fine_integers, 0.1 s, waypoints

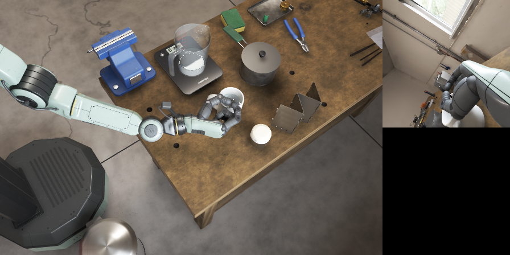R 705 -480 121, 98 19 9, 20 -98 -8, 0, tips 22 44 129, 25 65 131, 8 53 80, -13 50 71. Camera 273 -841 1008, 28 36 -89, 82 -58 2
70536,-48019,12141,-19908,-1063,-21590,0,2234,4383,12887,2517,6455,13096,824,5312,8008,-1347,5023,7118

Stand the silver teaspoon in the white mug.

70537,-48052,11854,-19967,-1120,-21566,0,2234,4583,12787,2517,6255,12896,825,5330,8037,-1346,5039,7145
